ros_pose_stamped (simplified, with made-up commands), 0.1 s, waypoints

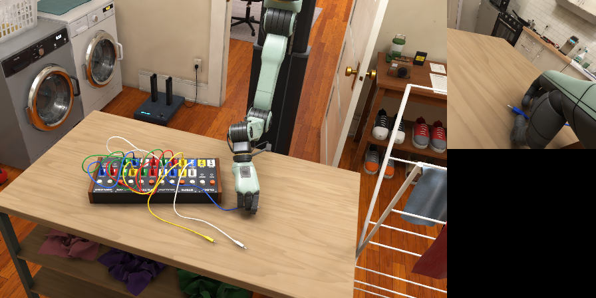R 687 79 5, 9 13 -99, 93 35 13, 13, tips 22 34 129, 23 79 131, 7 52 90, -14 49 79. Base. Camera 1662 220 993, -77 -20 -60, -30 95 6
pose: {position: {x: 0.6866, y: 0.0793, z: 0.0047}, orientation: {x: 0.565, y: 0.822, z: 0.078, w: 0.001}}
gripper: {position: 0.0126}
thumb: {thumb_x: 0.0224, thumb_y: 0.0337, thumb_z: 0.1286}
index: {index_x: 0.0231, index_y: 0.0791, index_z: 0.1306}
middle: {middle_x: 0.0075, middle_y: 0.0519, middle_z: 0.0895}
ring: {ring_x: -0.0135, ring_y: 0.0486, ring_z: 0.0795}
base: {forward: 0.0000, left: 0.0000, turn_left: 0.000}

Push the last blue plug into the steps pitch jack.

pose: {position: {x: 0.6858, y: 0.0804, z: -0.0014}, orientation: {x: 0.565, y: 0.822, z: 0.078, w: 0.001}}
gripper: {position: 0.0124}
thumb: {thumb_x: 0.0224, thumb_y: 0.0340, thumb_z: 0.1285}
index: {index_x: 0.0228, index_y: 0.0792, index_z: 0.1306}
middle: {middle_x: 0.0074, middle_y: 0.0520, middle_z: 0.0888}
ring: {ring_x: -0.0135, ring_y: 0.0486, ring_z: 0.0796}
